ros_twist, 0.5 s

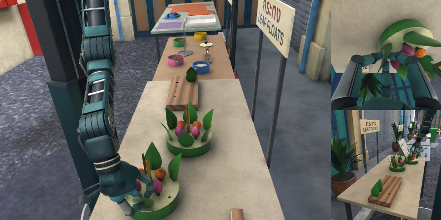R 393 -375 93, 19 39 -90, -29 90 33, 14, tips 0 -17 152, 12 7 151, -12 7 151. Base. Camera 690 -760 629, -40 77 -50, 90 42 -8

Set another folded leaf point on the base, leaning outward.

twist: {linear: {x: 0.000, y: 0.000, z: 0.000}, angular: {x: 0.00, y: 0.00, z: 0.00}}
gripper: {position: 0.044}
thumb: {thumb_x: 0.000, thumb_y: -0.019, thumb_z: 0.002}
index: {index_x: 0.021, index_y: 0.011, index_z: 0.002}
middle: {middle_x: -0.019, middle_y: 0.011, middle_z: 0.002}
cmd_vel: {linear: {x: 0.000, y: 0.000}, angular: {z: 0.000}}
